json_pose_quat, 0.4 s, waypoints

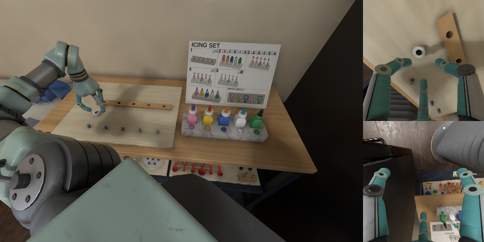R 335 -253 1122, 0 0 -100, 0 100 0, 142, tips 0 -82 147, 71 41 147, -71 41 147. L 208 675 932, 0 -1 -100, 82 57 0, 56, tips 0 36 147, 31 -19 147, -32 -18 147. Base. Head 41 49. Camera 82 53 1403, 50 43 -75, 65 -76 0
{"right": {"position": [0.335, -0.253, 1.122], "rotation": [0.001, 0.000, -1.000, 0.002], "gripper": 0.142, "thumb": [0.000, -0.082, 0.147], "index": [0.071, 0.041, 0.147], "middle": [-0.071, 0.041, 0.147]}, "left": {"position": [0.208, 0.675, 0.932], "rotation": [0.005, 0.464, 0.886, -0.005], "gripper": 0.056, "thumb": [0.000, 0.036, 0.147], "index": [0.031, -0.019, 0.147], "middle": [-0.032, -0.018, 0.147]}, "base": [0.000, 0.000, 0.000], "head": [0.712, 0.849]}

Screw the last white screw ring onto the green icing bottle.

{"right": {"position": [0.335, -0.254, 1.122], "rotation": [0.001, 0.001, -1.000, 0.001]}, "left": {"position": [0.196, 0.702, 0.912], "rotation": [0.001, 0.381, 0.924, -0.004]}, "base": [0.000, 0.000, -0.001], "head": [0.710, 0.849]}
